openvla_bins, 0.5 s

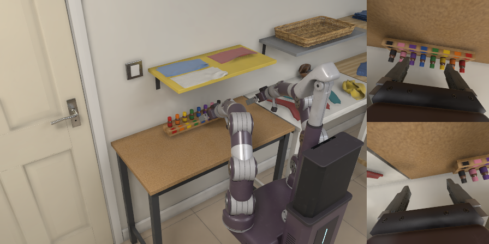R 400 -125 1866, -42 19 89, -84 31 -46, 92. L 134 -29 1730, -36 18 92, -88 27 -39, 89. Base. Camera 1027, -2 -84 -54

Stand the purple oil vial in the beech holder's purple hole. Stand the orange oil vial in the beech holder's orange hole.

128 128 128 128 128 128 250 120 139 111 129 123 125 253 128 128 128
